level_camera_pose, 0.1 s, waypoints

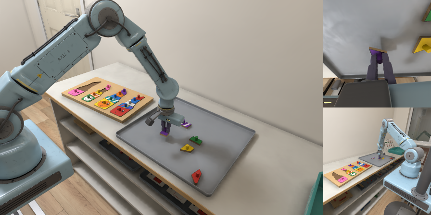R 36 582 720, 0 100 0, 86 0 -51, 11. Base. Camera 637, 2 55 83, 100 -4 0
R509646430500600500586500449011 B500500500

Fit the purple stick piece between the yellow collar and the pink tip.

R498638441500600500586500449000
